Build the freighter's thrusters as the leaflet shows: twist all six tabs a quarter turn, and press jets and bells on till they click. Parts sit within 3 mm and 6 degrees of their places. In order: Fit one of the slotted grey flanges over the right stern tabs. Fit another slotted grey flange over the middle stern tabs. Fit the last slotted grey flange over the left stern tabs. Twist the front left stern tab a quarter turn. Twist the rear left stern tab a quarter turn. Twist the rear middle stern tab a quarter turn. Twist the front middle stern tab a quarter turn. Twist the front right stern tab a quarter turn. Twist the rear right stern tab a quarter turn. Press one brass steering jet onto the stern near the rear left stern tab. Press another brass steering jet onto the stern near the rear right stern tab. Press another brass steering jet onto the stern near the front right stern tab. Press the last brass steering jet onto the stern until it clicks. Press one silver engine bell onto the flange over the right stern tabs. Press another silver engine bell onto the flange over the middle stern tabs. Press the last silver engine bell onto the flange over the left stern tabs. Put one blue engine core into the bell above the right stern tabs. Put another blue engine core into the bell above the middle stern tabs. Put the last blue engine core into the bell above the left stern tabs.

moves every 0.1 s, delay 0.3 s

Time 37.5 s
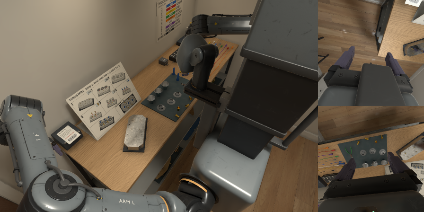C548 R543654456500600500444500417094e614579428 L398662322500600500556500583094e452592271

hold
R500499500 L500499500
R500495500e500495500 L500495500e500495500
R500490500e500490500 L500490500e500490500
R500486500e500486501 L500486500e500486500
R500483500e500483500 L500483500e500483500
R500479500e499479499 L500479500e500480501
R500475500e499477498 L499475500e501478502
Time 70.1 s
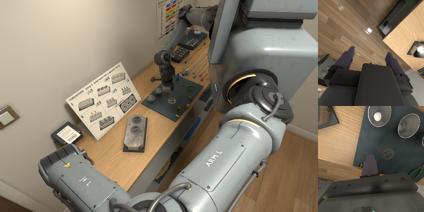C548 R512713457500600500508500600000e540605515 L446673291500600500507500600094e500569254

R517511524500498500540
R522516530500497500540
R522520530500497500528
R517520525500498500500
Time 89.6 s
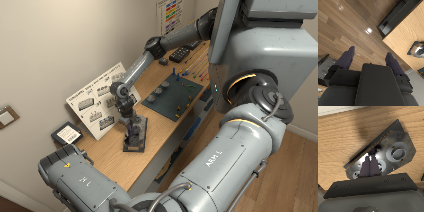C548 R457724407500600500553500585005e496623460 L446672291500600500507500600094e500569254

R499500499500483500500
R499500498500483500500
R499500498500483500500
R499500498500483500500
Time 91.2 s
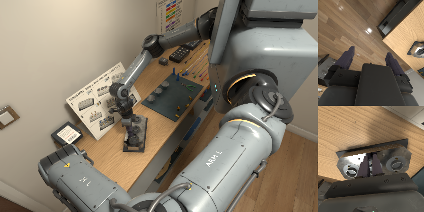C548 R457723405499600500503500600013e493619459 L446672291500600500507500600094e500569254

R517494498500514499500
R520498498500517500500
R521501497500518500500
R520501497500518500500
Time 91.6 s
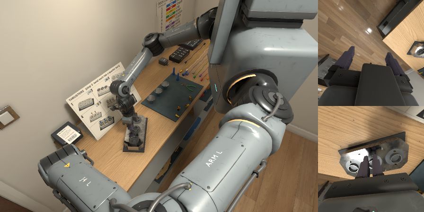C548 R461719405500600500517500599013e494619462 L446672291500600500507500600094e500569254

R520501497500517500500
R518502498500516500500
R513503499500511500500
R507503499500506500500
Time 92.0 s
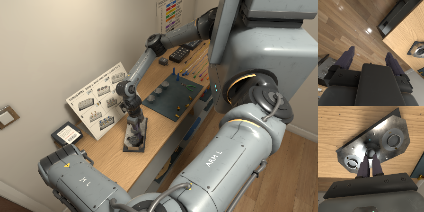C548 R469719404500600500540500592013e497622465 L446672291500600500507500600094e500569254

hold
hold
R500500500
hold
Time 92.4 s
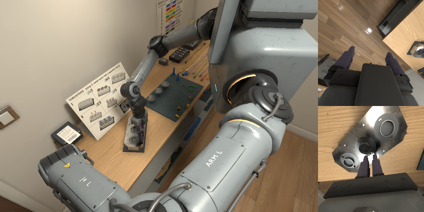C548 R474721403500600500553500585013e499624467 L446672291500600500507500600094e500569254

hold
R500502500
R500504500
R501506500
R500507501500500499500
R500506500
R500504500
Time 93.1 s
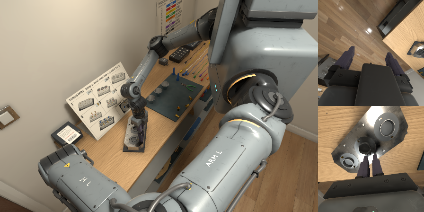C548 R474722403500600500553500585013e499625466 L446672291500600500507500600094e500569254

R501503500
hold
R500500500
R500500500500500500487
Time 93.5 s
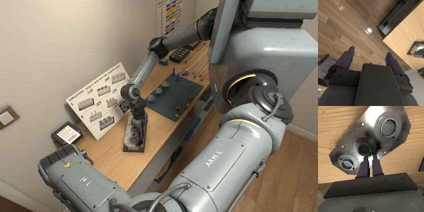C548 R474724403501600500553500585013e500626466 L446672291500600500507500600094e500569254

hold
hold
hold
hold
hold
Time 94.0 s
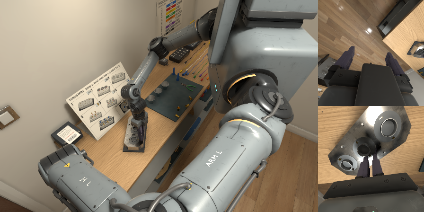C548 R474724403501600500553500585008e500626466 L446672291500600500507500600094e500569254

R500500500500498500500
R500500501500492500500
R501500501500486500500
R501500502500484500500
R500499502500483501500
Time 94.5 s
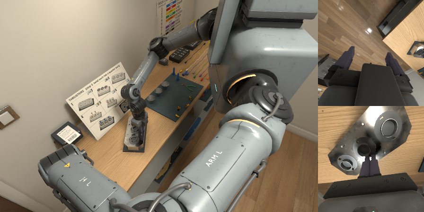C548 R474724403501600500548500588005e500626466 L446672291500600500507500600094e500569254

R500499502500483500500
R499499502500483500500
R499499502500483500500
R499499502500484500513
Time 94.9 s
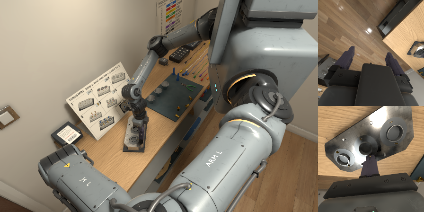C548 R475724404500600500527500596000e499624466 L446672291500600500507500600094e500569254

R499500501500490501500
hold
hold
hold
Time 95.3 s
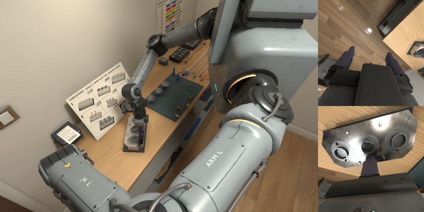C548 R475724405501600500504500600000e498622466 L446672291500600500507500600094e500569254

hold
R501499500
R500495500
R500491501500501500500
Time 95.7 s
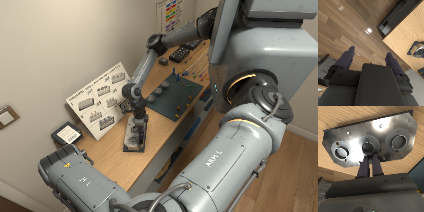C548 R474724405500600500503500600013e498622467 L446672291500600500507500600094e500569254

R500489506500505500500
R500489511500509500500
R500494516501514499500
R500498518500517499500e505497514
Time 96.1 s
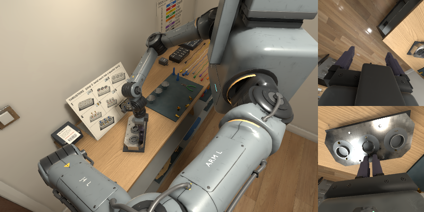C548 R475721406500600500506500600013e498621469 L446672291500600500507500600094e500569254

R501501520500518500500
R501500521500518500500
R501501518500517500500
R500502517500516500500
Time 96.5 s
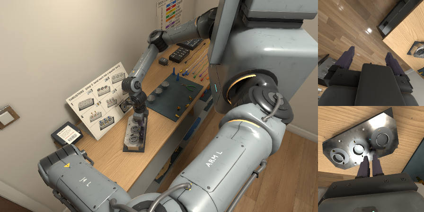C548 R475719414500600500530500596013e500620475 L446672291500600500507500600094e500569254

R500503512500511500500
R500503507500506500500
R500502503500503500500
hold
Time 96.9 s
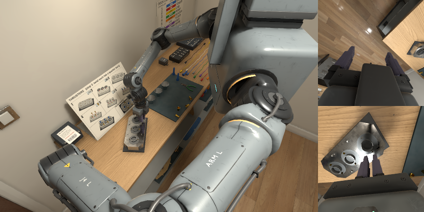C548 R475720420500600500549500587013e503620480 L446672291500600500507500600094e500569254

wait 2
R500502500
R500504500
R500507499
R500507499
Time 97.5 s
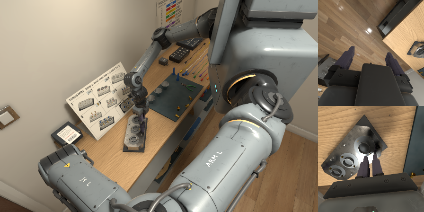C548 R475721421500600500552500585013e504620481 L446672291500600500507500600094e500569254

R500506500
R500504501
R500502500
hold
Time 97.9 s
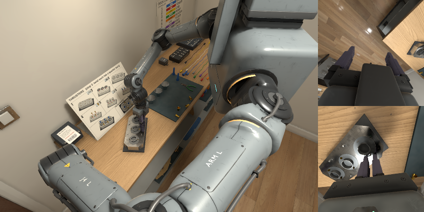C548 R475723421500600500552500585013e505622480 L446672291500600500507500600094e500569254

hold
R500500501500500500487
hold
R500500500
hold
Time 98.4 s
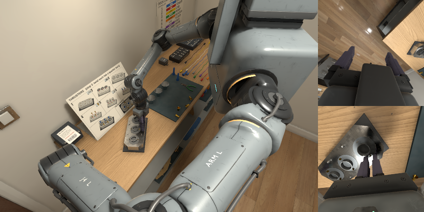C548 R475724421500600500552500585013e505622480 L446672291500600500507500600094e500569254

hold
hold
R500500500500496500500
R500500501500489500500
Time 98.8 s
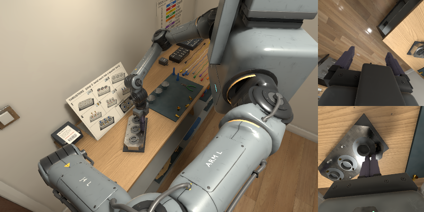C548 R475724421500600500552500585005e505622480 L446672291500600500507500600094e500569254

R500500501500484500500
R500500501500483501500
R500500501500483501500
R500500501500483500500
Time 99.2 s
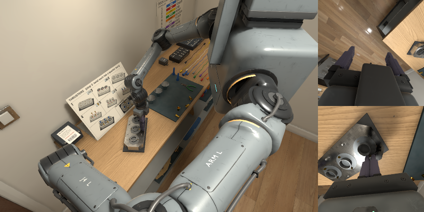C548 R475724422500600500540500592000e504621480 L446672291500600500507500600094e500569254

R500500501500483500500
R500500501500483500500
R500500501500487500513
R500500500500494500500
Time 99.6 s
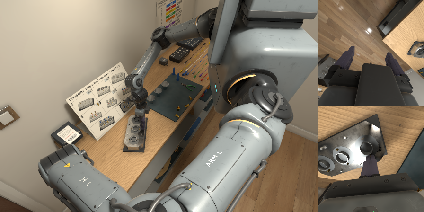C548 R475724422500600500518500598000e504620480 L446673291500600500507500600094e500569254

hold
hold
hold
hold
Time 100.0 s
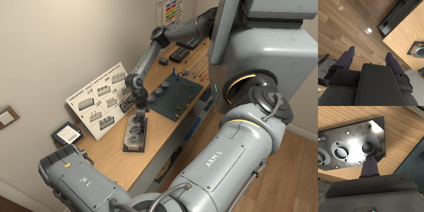C548 R475724422500600500503500600012e503618481 L446672291500600500507500600094e500569254

R500497500
R500493500
R496490501500503500500
R491489501500507500500
R487491502500511500500
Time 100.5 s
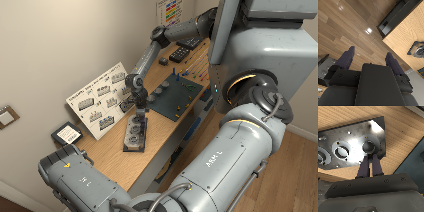C548 R475723422500600500503500600013e503618481 L446672291500600500507500600094e500569254

R482496502500515500500
R480500502500518500500
R479500502500519500500
R480501503500518500500
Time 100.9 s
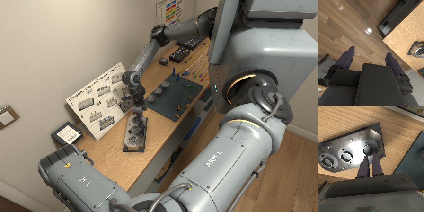C548 R469719423500600500519500598013e502617480 L446672291500600500507500600094e500569254

R481501502500517500500
R485502502500513500500
R490503501500508500500
R496503501500504500500
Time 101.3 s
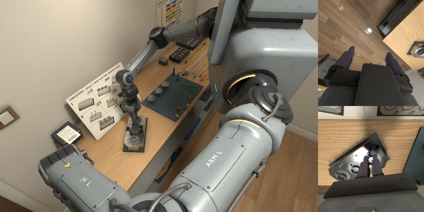C548 R461720424500600500546500589013e500618477 L446672291500600500507500600094e500569254

hold
R499500501
hold
hold
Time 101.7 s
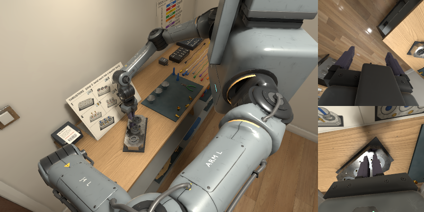C548 R458721424500600500552500585013e500619475 L446672291500600500507500600094e500569254

R500502500
R499504500
R499506500500500501500
R500507500
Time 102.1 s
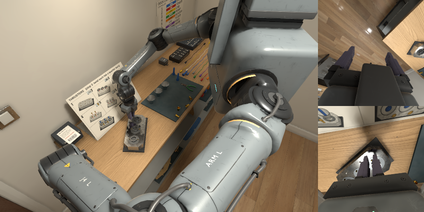C548 R458721425500600500552500585013e500619475 L446672291500600500507500600094e500569254

R501506500
R500504499
hold
R500501500
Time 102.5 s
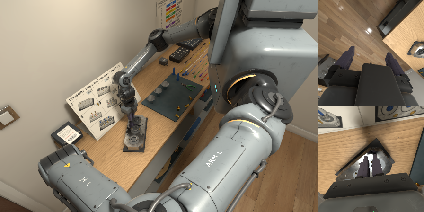C548 R458723425499600500552500585013e500620475 L446672291500600500507500600094e500569254

R500500500500500500487
hold
R500500500
hold
hold
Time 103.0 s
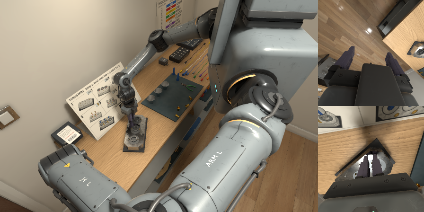C548 R458724424499600500552500585013e500620474 L446672291500600500507500600094e500569254

hold
R500500500500499500500
R500500499500493500500
R499500498500486500500e495494497
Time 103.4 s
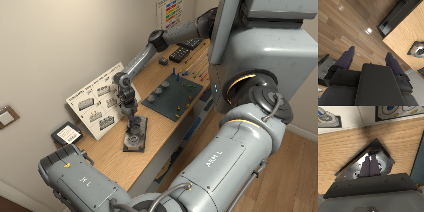C548 R458724425500600500552500585002e500620474 L446672291500600500507500600094e500569254

R499500498500483500500
R499500498500483500500
R499500498500483500500
R499500498500483500500
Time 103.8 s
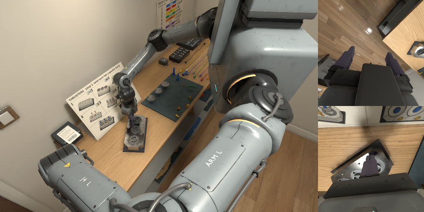C548 R457724424500600500537500593000e498618473 L446672291500600500507500600094e500569254

R500500498500483500500
R500500498500484500513
R500500499500490500500
hold
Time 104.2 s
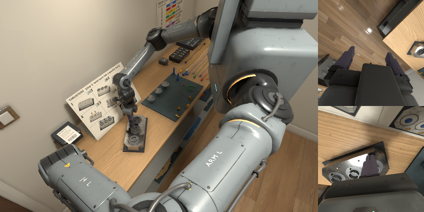C548 R457724423500600500512500599000e497616472 L446673291500600500507500600094e500569254

hold
hold
hold
hold
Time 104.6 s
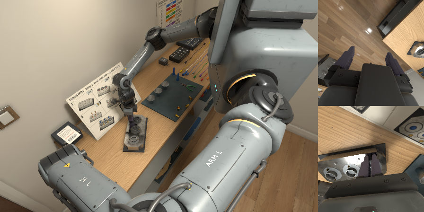C548 R457724423500600500503500600013e497616472 L446672291500600500507500600094e500569254

R500496500
R500492500
R499490500
R500491500
R500495500
hold
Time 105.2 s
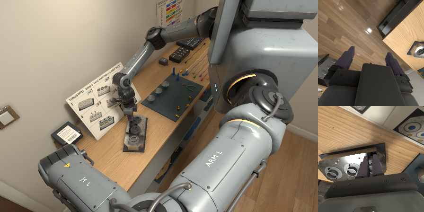C548 R457722423500600500503500600013e496615473 L446672291500600500507500600094e500569254

hold
R501495500
R504489501499501499521
R515485503498504497500
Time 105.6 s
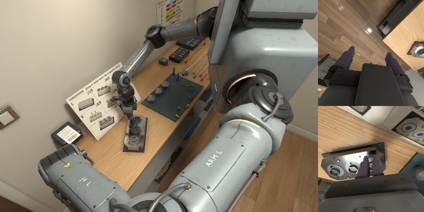C548 R457720423500600500503500600013e496614473 L446672291500600500507500600094e500569254

R529485505496506495500
R546491509495510491500
R558497512494513488500
R564500512493514486500e529501534
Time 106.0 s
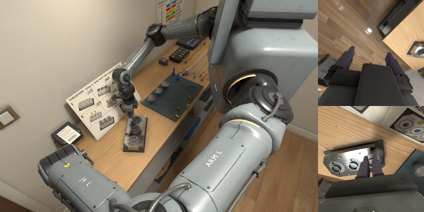C548 R462715424502600498507502600014e499612480 L446672291500600500507500600094e500569254

R565499512493514486500
R565500513494514485500
R566504513495513484500
R563509512496513484500
